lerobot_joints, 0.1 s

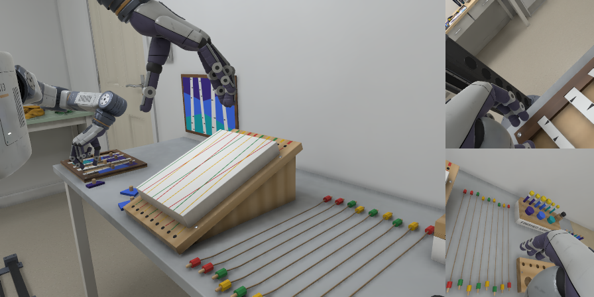R joints -2 115 19 111 102 -62 30, 489 -387 332, 0 0 -100, 100 0 0, 96, tips 15 -12 123, 21 106 124, 4 106 125, -13 107 122, -28 104 102. L joints 13 77 -26 134 106 -106 -113, 225 318 56, -1 0 -100, 97 24 -1, 26, tips 15 -26 124, 24 -68 126, 6 -68 125, -10 -40 67, -22 -39 60. Torso joints 617. Base. Camera 423 -898 397, 21 94 -27, 97 -24 -5
{"right_j1.pos": -1.7, "right_j2.pos": 115.1, "right_j3.pos": 18.5, "right_j4.pos": 110.8, "right_j5.pos": 101.7, "right_j6.pos": -62.5, "right_j7.pos": 30.2, "right_grip.pos": 100, "right_thumb_x.pos": 15.0, "right_thumb_y.pos": -12.0, "right_thumb_z.pos": 123.1, "right_index_x.pos": 21.1, "right_index_y.pos": 105.6, "right_index_z.pos": 124.2, "right_middle_x.pos": 4.0, "right_middle_y.pos": 106.3, "right_middle_z.pos": 125.3, "right_ring_x.pos": -12.5, "right_ring_y.pos": 106.7, "right_ring_z.pos": 121.6, "right_little_x.pos": -28.1, "right_little_y.pos": 104.4, "right_little_z.pos": 102.2, "left_j1.pos": 12.8, "left_j2.pos": 77.3, "left_j3.pos": -26.5, "left_j4.pos": 134.1, "left_j5.pos": 105.8, "left_j6.pos": -106.0, "left_j7.pos": -112.9, "left_grip.pos": 27, "left_thumb_x.pos": 15.1, "left_thumb_y.pos": -26.3, "left_thumb_z.pos": 124.3, "left_index_x.pos": 23.8, "left_index_y.pos": -67.5, "left_index_z.pos": 125.7, "left_middle_x.pos": 6.4, "left_middle_y.pos": -67.5, "left_middle_z.pos": 125.3, "left_ring_x.pos": -9.5, "left_ring_y.pos": -39.8, "left_ring_z.pos": 66.5, "left_little_x.pos": -21.6, "left_little_y.pos": -39.1, "left_little_z.pos": 59.7, "t1.pos": 617.3, "forward.pos": 0.0, "left.pos": 0.0, "turn_left.pos": 0.0}

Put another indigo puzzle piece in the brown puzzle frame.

{"right_j1.pos": -1.7, "right_j2.pos": 115.1, "right_j3.pos": 18.4, "right_j4.pos": 110.7, "right_j5.pos": 101.7, "right_j6.pos": -62.4, "right_j7.pos": 30.1, "right_grip.pos": 100, "right_thumb_x.pos": 14.9, "right_thumb_y.pos": -12.0, "right_thumb_z.pos": 123.1, "right_index_x.pos": 21.1, "right_index_y.pos": 105.6, "right_index_z.pos": 124.3, "right_middle_x.pos": 3.9, "right_middle_y.pos": 106.3, "right_middle_z.pos": 125.3, "right_ring_x.pos": -12.6, "right_ring_y.pos": 106.7, "right_ring_z.pos": 121.6, "right_little_x.pos": -28.1, "right_little_y.pos": 104.3, "right_little_z.pos": 102.2, "left_j1.pos": 30.5, "left_j2.pos": 62.0, "left_j3.pos": -42.2, "left_j4.pos": 134.6, "left_j5.pos": 103.3, "left_j6.pos": -115.7, "left_j7.pos": -106.5, "left_grip.pos": 28, "left_thumb_x.pos": 15.2, "left_thumb_y.pos": -26.5, "left_thumb_z.pos": 124.3, "left_index_x.pos": 23.7, "left_index_y.pos": -67.6, "left_index_z.pos": 125.7, "left_middle_x.pos": 6.4, "left_middle_y.pos": -67.6, "left_middle_z.pos": 125.3, "left_ring_x.pos": -9.5, "left_ring_y.pos": -39.7, "left_ring_z.pos": 66.5, "left_little_x.pos": -21.3, "left_little_y.pos": -38.9, "left_little_z.pos": 58.9, "t1.pos": 617.6, "forward.pos": 0.0, "left.pos": 0.0, "turn_left.pos": 0.0}
